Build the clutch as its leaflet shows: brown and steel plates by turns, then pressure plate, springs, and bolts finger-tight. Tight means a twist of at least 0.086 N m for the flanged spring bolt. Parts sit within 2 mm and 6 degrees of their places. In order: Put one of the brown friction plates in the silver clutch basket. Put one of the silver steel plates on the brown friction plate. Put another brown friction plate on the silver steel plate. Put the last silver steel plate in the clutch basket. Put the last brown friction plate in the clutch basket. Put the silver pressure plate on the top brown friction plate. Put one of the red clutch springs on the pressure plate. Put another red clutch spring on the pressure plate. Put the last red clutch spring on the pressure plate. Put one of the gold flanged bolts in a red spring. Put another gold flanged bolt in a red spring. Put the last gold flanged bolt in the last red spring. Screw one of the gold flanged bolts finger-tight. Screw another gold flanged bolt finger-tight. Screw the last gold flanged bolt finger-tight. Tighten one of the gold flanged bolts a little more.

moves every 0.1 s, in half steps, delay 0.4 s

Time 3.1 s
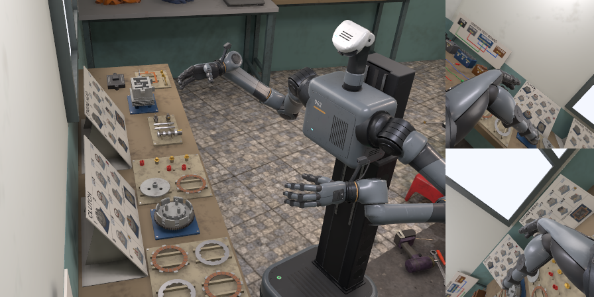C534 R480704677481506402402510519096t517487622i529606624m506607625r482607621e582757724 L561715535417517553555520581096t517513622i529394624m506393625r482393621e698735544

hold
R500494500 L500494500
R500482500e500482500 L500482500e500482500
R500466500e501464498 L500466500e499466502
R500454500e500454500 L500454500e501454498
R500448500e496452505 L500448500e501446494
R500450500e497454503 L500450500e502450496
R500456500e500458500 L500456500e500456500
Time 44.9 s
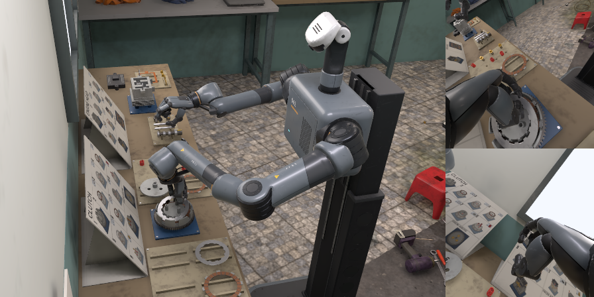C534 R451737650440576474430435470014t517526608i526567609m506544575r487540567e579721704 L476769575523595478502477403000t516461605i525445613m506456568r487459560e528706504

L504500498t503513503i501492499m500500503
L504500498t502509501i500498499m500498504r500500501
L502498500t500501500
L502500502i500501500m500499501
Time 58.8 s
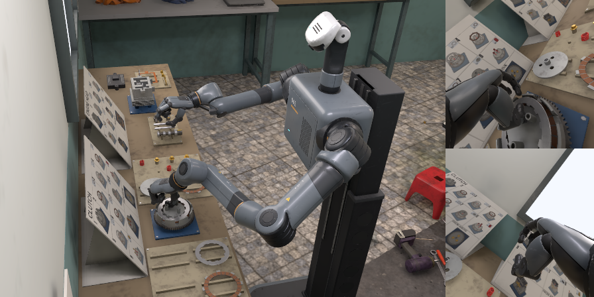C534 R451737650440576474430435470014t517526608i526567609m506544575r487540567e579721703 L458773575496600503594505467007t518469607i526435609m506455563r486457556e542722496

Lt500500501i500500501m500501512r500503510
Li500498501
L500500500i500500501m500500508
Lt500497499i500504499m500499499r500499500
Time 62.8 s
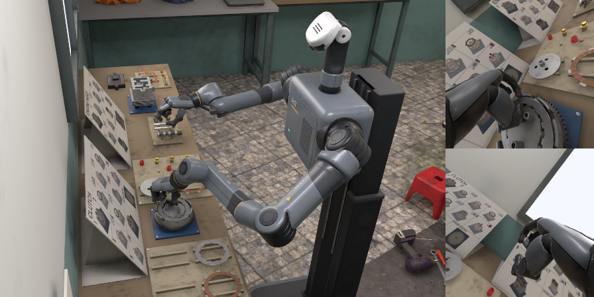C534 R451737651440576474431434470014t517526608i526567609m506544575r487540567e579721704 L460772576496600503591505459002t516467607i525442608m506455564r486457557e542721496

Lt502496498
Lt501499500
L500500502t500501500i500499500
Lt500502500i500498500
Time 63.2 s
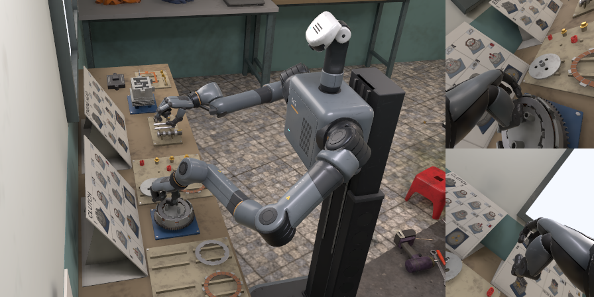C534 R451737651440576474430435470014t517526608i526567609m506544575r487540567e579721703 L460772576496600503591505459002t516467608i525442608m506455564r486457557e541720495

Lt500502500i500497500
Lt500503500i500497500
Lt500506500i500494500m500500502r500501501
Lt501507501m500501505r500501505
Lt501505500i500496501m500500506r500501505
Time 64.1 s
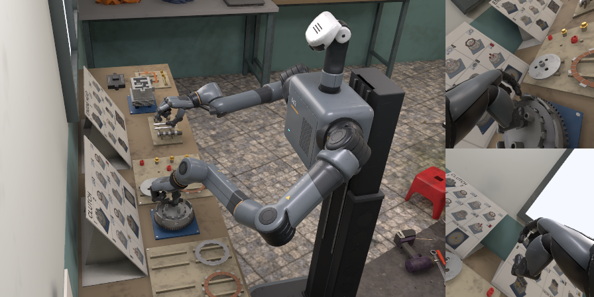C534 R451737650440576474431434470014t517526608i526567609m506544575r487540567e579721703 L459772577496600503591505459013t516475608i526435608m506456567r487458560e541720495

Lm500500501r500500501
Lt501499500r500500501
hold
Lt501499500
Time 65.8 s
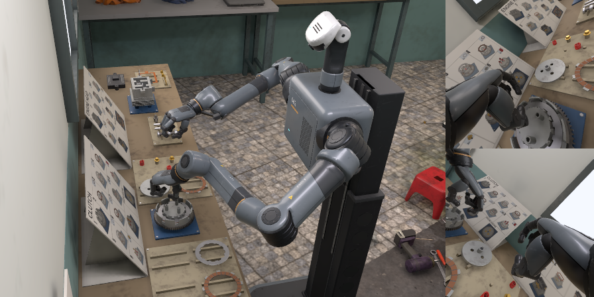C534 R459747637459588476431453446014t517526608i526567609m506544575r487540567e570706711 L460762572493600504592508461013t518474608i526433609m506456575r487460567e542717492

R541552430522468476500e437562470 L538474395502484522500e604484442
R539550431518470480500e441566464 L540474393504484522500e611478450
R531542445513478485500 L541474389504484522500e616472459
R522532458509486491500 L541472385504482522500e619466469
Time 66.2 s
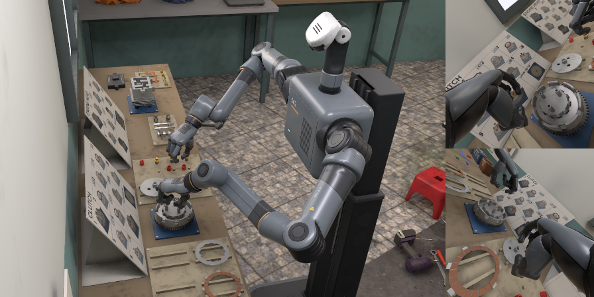C534 R468761620484598487441480422014t517526608i526567609m506544575r487540567e549692711 L467754552479598505593522470013t517474608i526433609m506456575r487460567e558716477

R515524473505494494500 L543474386504482524500e620464479
R507514487 L543474388504484524500e617468493
R502506496 L543474388504484522500
L541476389504482522500
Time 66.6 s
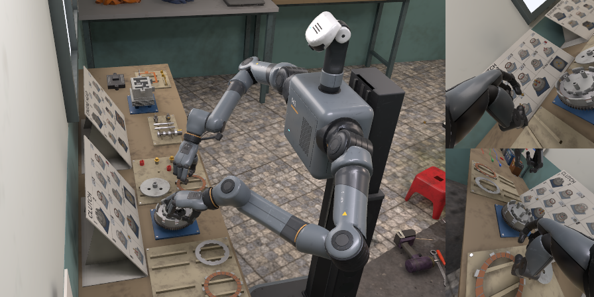C534 R477771607499600498456498410014t517526608i526568609m506544575r487540567e537705704 L475748529462592504591539482013t517474608i526433609m506456575r487460567e582711466

L538480397504484522500
R500500500 L533484407502486518500
L525488428501488514500
L517492451501490508500
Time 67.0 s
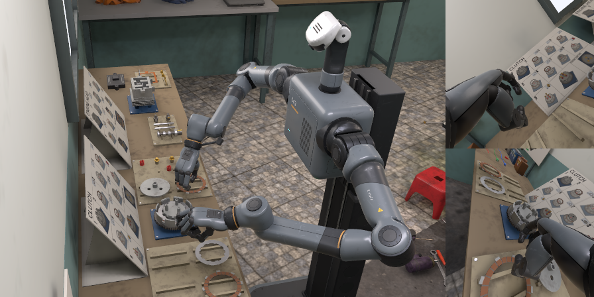C534 R478774604501600500457500410014t517526608i526568609m506544575r487540567e535709701 L484741504445584501584554495013t517474608i526433609m506456575r487460567e608704464

L508498475502494504500
hold
hold
L500500498
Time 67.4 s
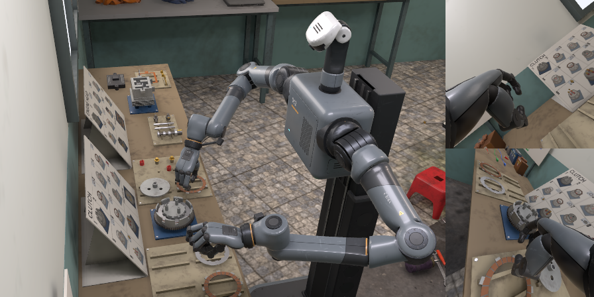C534 R478774604501600499457500410014t517526608i526568609m506544575r487540567e535709701 L490737487435576497576565503013t517474608i526433609m506456575r487460567e625712472

hold
R500502502
R496508504
R493516507
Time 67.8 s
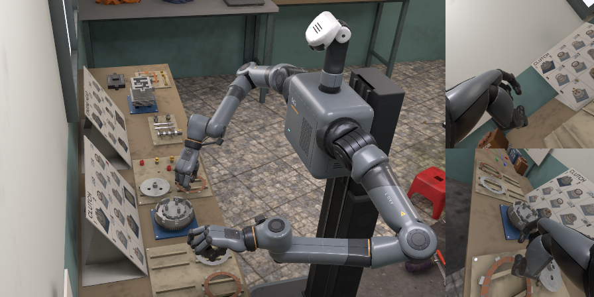C534 R478774604501600500457500410014t517526608i526568609m506544575r487540567e535709701 L490737485435576496575566505013t517474608i526433609m506456575r487460567e627714474

R489528509
R489536511502500502500
R493536507
R498530504
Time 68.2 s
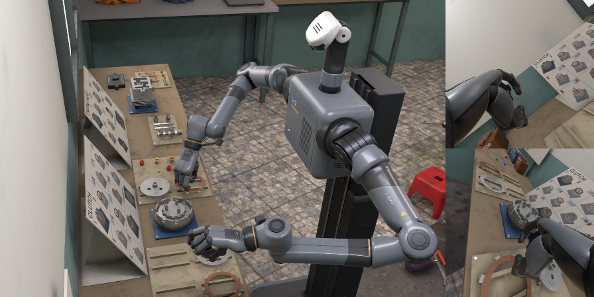C534 R477775605501600500457500410014t517526608i526568609m506544575r487540567e535710701 L490737485435576496575566505013t517474608i526433609m506456575r487460567e627714474

R500518502
R500508500
hold
hold
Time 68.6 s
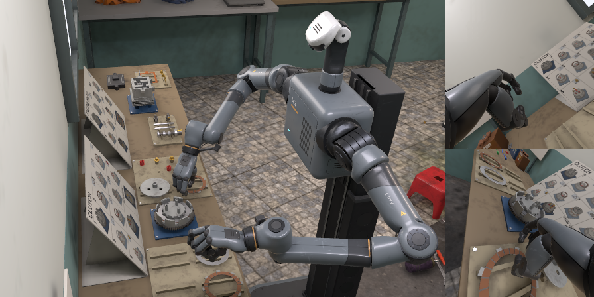C534 R476783606500600500457500410014t517526608i526568609m506544575r487540567e535712700 L490737485435576496575565505013t517474608i526433609m506456575r487460567e627714474

R500502500t501504500i500496500
Rt500505500i499495500
hold
Rt500502500i500495500
Rt500501500i499495500
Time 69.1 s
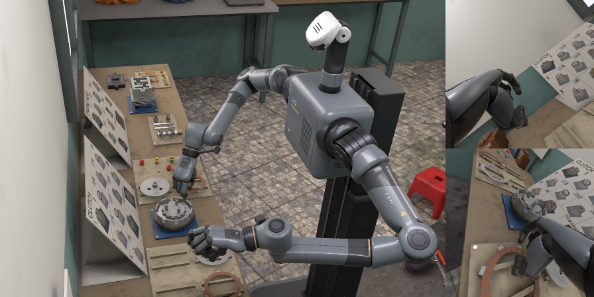C534 R476784607500600500457500410014t517526607i526567609m506544575r487540567e535714699 L490737485435576496575566505013t517474608i526433609m506456575r487460567e627714474

Rt500501500i499495500
Rt500502500i500498500
Rt500499500i500499499
Rt501502499i500497498m500500498r500500498
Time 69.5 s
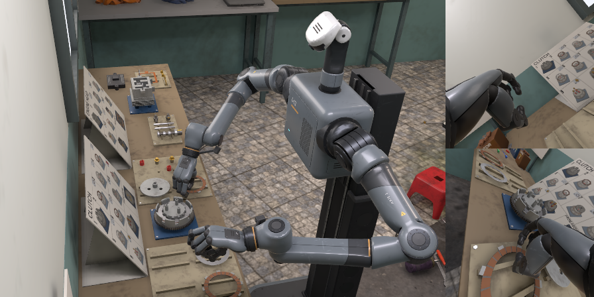C534 R476784607500600500457500410006t517530607i525561609m506544575r487540567e535714699 L490737485435576496575566505013t517474608i526433609m506456575r487460567e627714474

Rm500500497r500500497
Rt501504499i500496498m500500497
Rm500500497r500500497
Rm500500497r500500497
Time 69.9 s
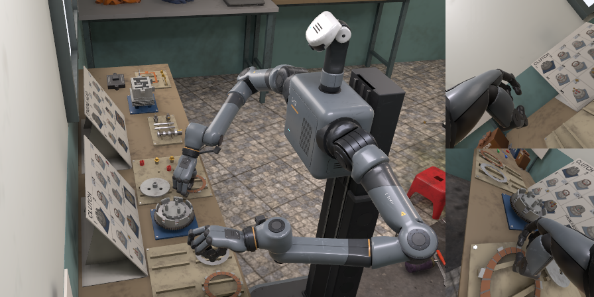C534 R476784607500600500457500410005t517530607i525559609m506544575r487540567e535714699 L490737485435576496575566505013t517474608i526433609m506456575r487460567e627714474

Rm500500497
hold
R500498500r500501499
R500494500
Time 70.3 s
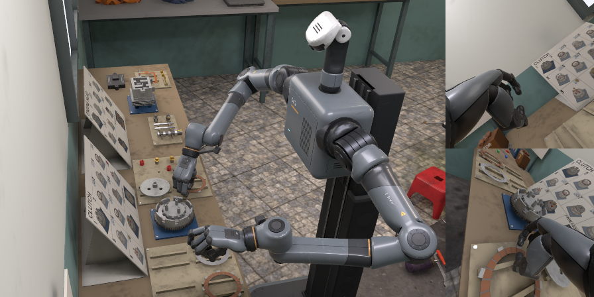C534 R476784607500600500457500410005t517531607i525559609m506544571r487540563e535714699 L490737485435576496575566505013t517474608i526433609m506456575r487460567e627714474

R500486498
R499474494500502500500
R493460485500506500500
R489448469500508500500
R486442455500512500500i500497500m500500499
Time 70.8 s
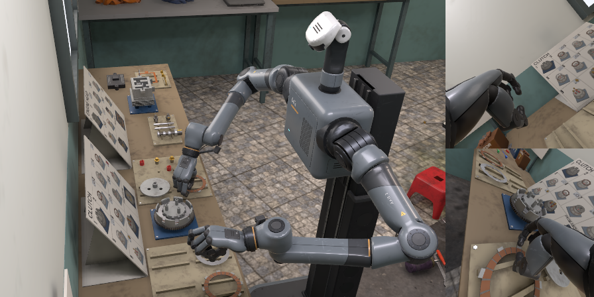C534 R476784607500600500457500410005t517531607i525559609m506544568r487541561e535714699 L490737485435576496575566505013t517474608i526433609m506456575r487460567e627714474

R480438440500516500500i500498500r500500499
R475442427500518500500t501503498
R470454417500520500500
R468466411500522500500
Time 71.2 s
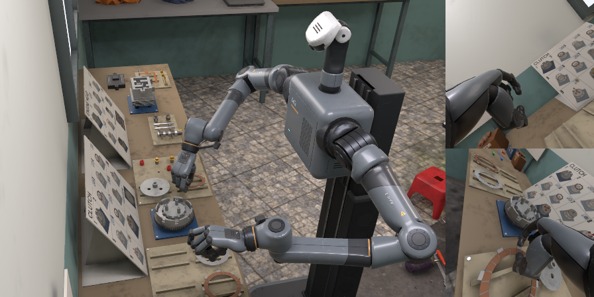C534 R474776603500600500454500411004t517530608i525557608m506544568r487541561e533713699 L490737485435576496575566505013t517474608i526433609m506456575r487460567e627714474

R468478409502522500500t501504498
R470488409502518500500t501505498m500500499
R473496419500514502500r500501499
R478502436500512502500
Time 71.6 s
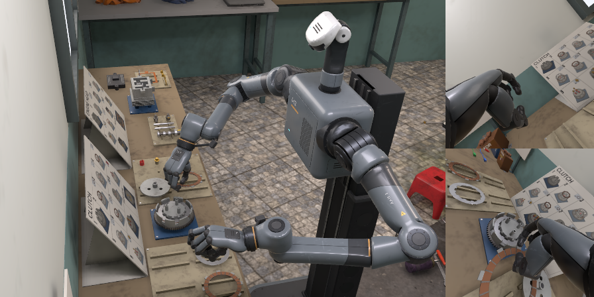C534 R469764587500600500442500419005t517530608i525557608m506544567r487541560e524720688 L490737485435576496575566505013t517474608i526433609m506456575r487460567e627714474

R484510456
R489512471r500500501
R493508485m500500501 L500498502
R497504492t501503498
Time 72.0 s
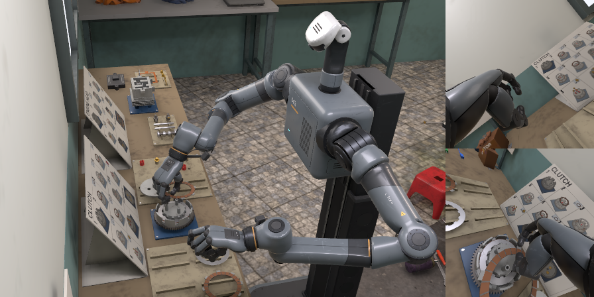C534 R462760568500600501431501428004t517530608i525558609m506544567r487541559e513726668 L490737485435576496575565505013t517474608i526433609m506456575r487460567e627714474

R498502496t500503498i500499500
hold
hold
hold
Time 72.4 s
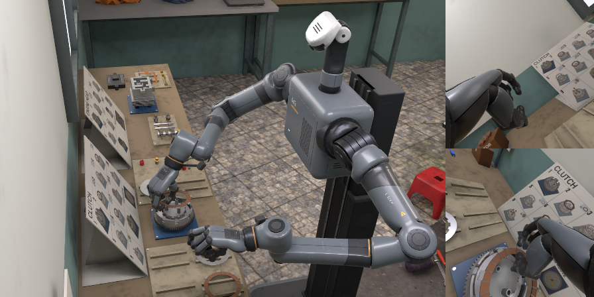C534 R460762561500600501429501430004t517530608i525558609m506544567r487542559e511728660 L490737485435576496575565505013t517474608i526433609m506456575r487460567e627714474

hold
hold
hold
R500500502
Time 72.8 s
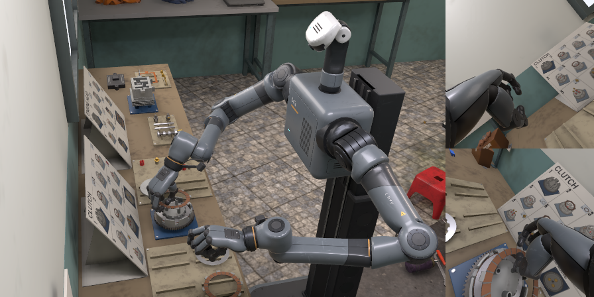C534 R459763560500600501429501430004t516530608i525558609m506544567r487542560e511728660 L490737485435576496575566505013t517474608i526433609m506456575r487460567e627713474

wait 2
R502502500498504502500
R502508498495506506500
R500514496495508508500
R500518496495508510500
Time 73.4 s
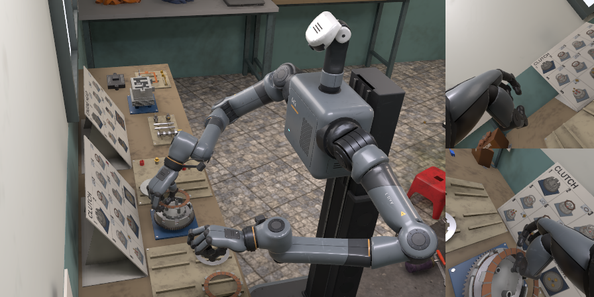C534 R459763560500600501429501430004t516530608i525558609m506544567r487542560e511728660 L490737485435576496575566505013t517474608i526433609m506456575r487460567e627713474

R500520498495506508500
R500522500
R500520498498502502500
R502520500
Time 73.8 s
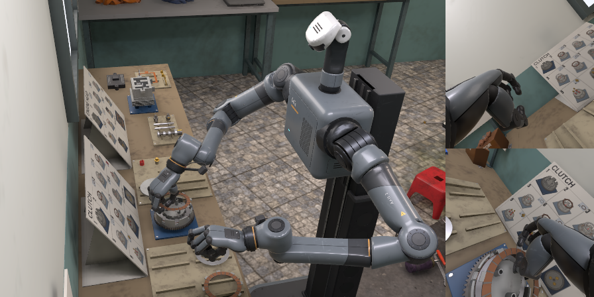C534 R459765559495600498426495433004t516530607i525558609m506544567r487542560e513730660 L490736485435576496575566505013t517474608i526433609m506456575r487460567e627713474

R500516500
R500512500
R500508500t500501500i500499500
Rt500499500i500501500
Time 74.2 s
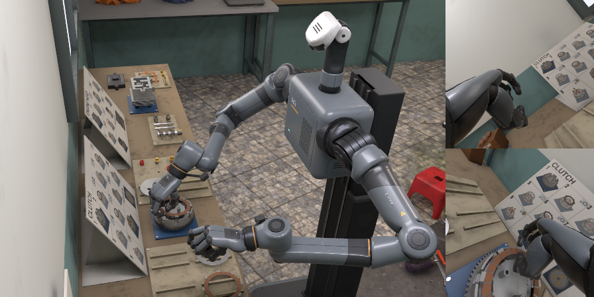C534 R459770559492600496424492435004t516530607i525558609m506544567r487542560e515733660 L490737485435576496575566505013t517474608i526433609m506456575r487460567e627713474

Rt500498500i500501500
Rt500498500i500502500
Rt500497500i500504500
Rt501495500i501508500m500500504r500499503
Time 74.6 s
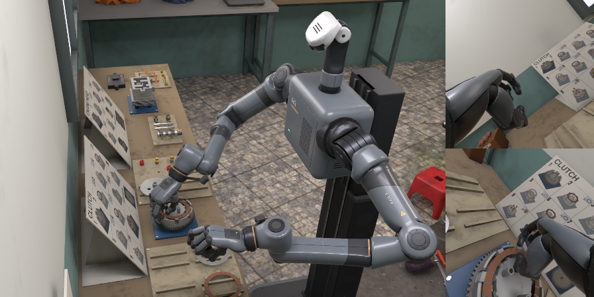C534 R459772559492600496424492435005t516530608i525558609m506544567r487542560e516734660 L490737485435576496575566505013t517474608i526433609m506456575r487460567e627713474

Rt501497500m500500505r500499505
Rm500500505r500499505
Ri500501500m500500504r500499504
hold
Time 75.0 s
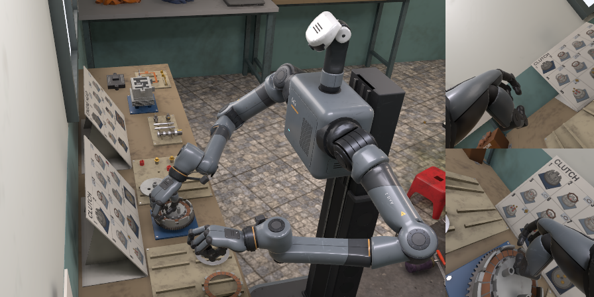C534 R459772559492600496424492435008t516528608i525560609m506544567r487542560e516734660 L490736485435576496575566505013t517474608i526433609m506456575r487460567e627713474

hold
hold
hold
hold
hold
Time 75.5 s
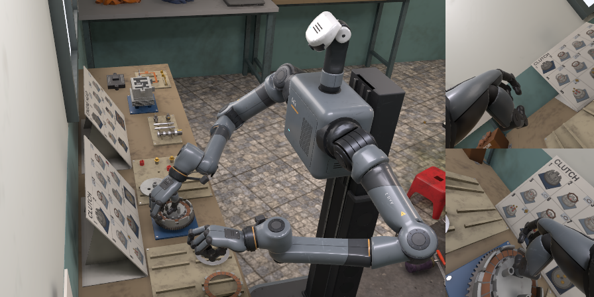C534 R459772559492600496424492435014t517525608i526567609m506544575r487540566e516734660 L490737485435576496575566505013t517474608i526433609m506456575r487460567e627713474

R500494500 L501508510500496496500t500501500i500499500
R500486502e491490505 L500520522503492492500
R500472504 L496534542507486485500
R499462508 L496548560510478477500e447482469
R498456524498502504500 L497562572511470469500e426510477
R496454546495504508500 L498574582514466463500
R495458572493506511500 L497578590514466461500
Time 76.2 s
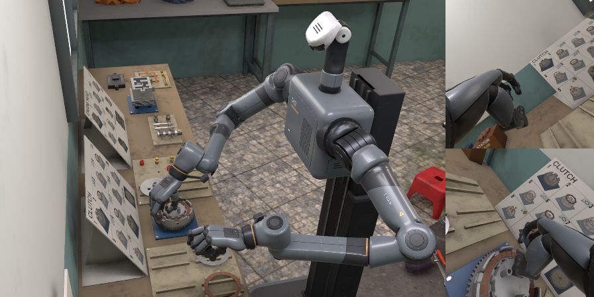C534 R459771559492600496424492435014t517525608i526567609m506544575r487540566e516733661 L490739487437577495577563508014t517474608i526433609m506456575r487460567e626713473

R495464592491508515500 L499578590514468461500
R494468608488510517500 L500574584513472465500
R493470614488510517500 L499566574511476471500e426568557
R493472612486510517500 L501552556506482480500e448546545
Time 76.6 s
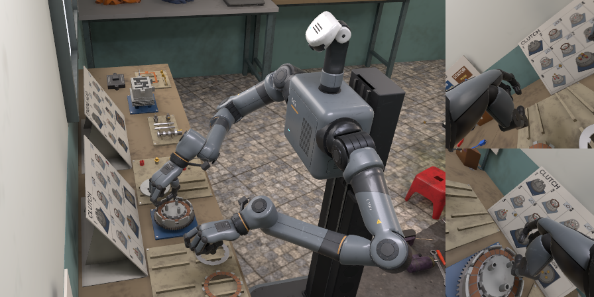C534 R458760566488599494423487437014t517525608i526567609m506544575r487540566e516730666 L490755504460591492585540534014t517474608i526432609m506456575r487460567e611718470

R492472612486510519500 L502540540503490488500
R491470614488510519500 L502526524503496494500
R493470614488510519500 L501514510
R491472614488510519500 L500506504
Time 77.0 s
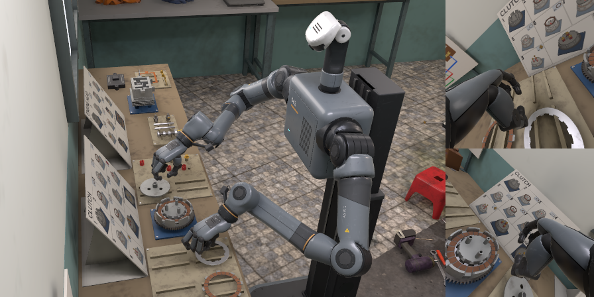C534 R456753590474596486422471445014t517525608i526567609m506544575r487540566e529726686 L491771522485599494583516553014t517474608i526432609m506456575r487460567e592737482

R491474614488510521500
R489474615488512521500
R489474615488512519500
R490478602488510517500
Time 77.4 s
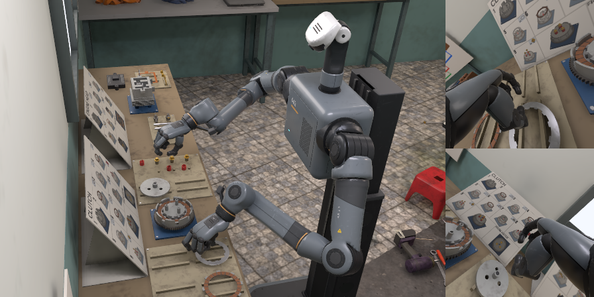C534 R454746615460589479423455454014t517525608i526567609m506544575r487540566e549719702 L491776526489599495582512556014t517474608i526432609m506456575r487460567e588741487

R492482586491510513500
R494488562493508509500 L500500498
R496494538495504506500
R496498518
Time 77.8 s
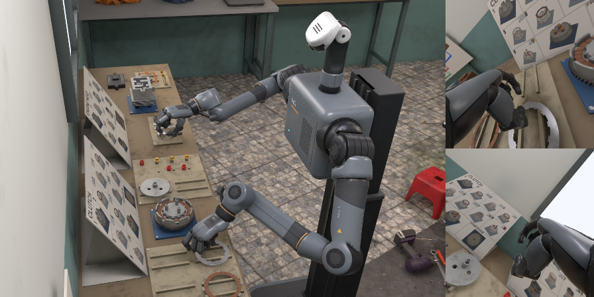C534 R452739639446580475428440464014t517525608i526567609m506544575r487540566e569716707 L491776526489599495582512556014t517474608i526432609m506456575r487460567e588741487

R497498506
hold
hold
L500506500
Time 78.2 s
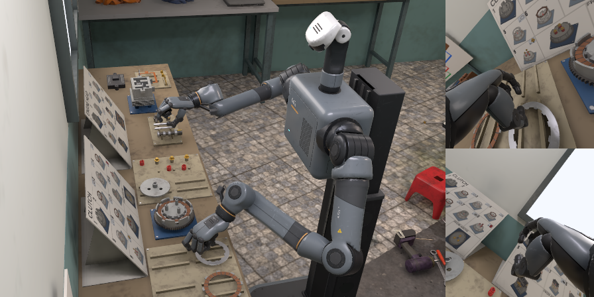C534 R451737650440576474430435470014t517525608i526567609m506544575r487540566e578716706 L491776526489599495582512556014t517474608i526432609m506456575r487460567e588741487

L500514500
L498524500
L498530500
L500528500502502500500
